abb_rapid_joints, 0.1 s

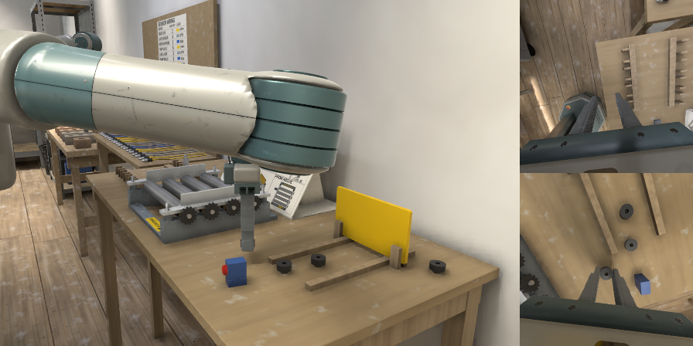R joints 77 63 -86 127 -100 87 104, 470 -322 43, 0 0 -100, -66 -75 0, 28. L joints 102 76 -89 121 -82 98 -55, 464 433 194, 0 0 -100, 98 -18 0, 43. Torso joints 676. Base. Camera -27 -907 375, 65 72 -24, 74 -67 1
T_ROB_R: MoveAbsJ [76.7,63.3,-85.7,126.5,-99.5,87.3,104.4], vmax, fine, tool0;
T_ROB_R: g_MoveTo 27.9;
T_ROB_L: MoveAbsJ [101.5,75.9,-89.4,120.8,-81.8,98.3,-55.0], vmax, fine, tool0;
T_ROB_L: g_MoveTo 43.5;
Set_torso [676.4];
Set_base [0.0,0.0,0.0];

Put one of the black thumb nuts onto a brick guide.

T_ROB_R: MoveAbsJ [81.4,57.8,-85.7,132.8,-95.6,90.8,111.9], vmax, fine, tool0;
T_ROB_R: g_MoveTo 15.6;
T_ROB_L: MoveAbsJ [101.7,75.9,-89.3,120.6,-81.6,98.6,-55.1], vmax, fine, tool0;
Set_torso [674.4];
Set_base [-0.1,-0.1,0.0];
